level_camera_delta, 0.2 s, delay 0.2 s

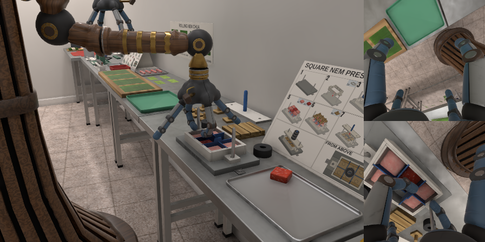R 48 373 928, 0 100 0, -41 1 91, 48, tips 0 -34 163, 145 0 159, 0 34 163, -146 0 158. L -319 99 1430, 0 100 0, 63 0 -77, 195, tips 0 110 179, 110 0 179, 0 -110 179, -110 0 179. Base. Camera 424, -1 34 94, 100 2 0

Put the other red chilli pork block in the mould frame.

R503435497500496500498t500501500i501500499m500499500r500500500 L500500500500500500500 B500500500
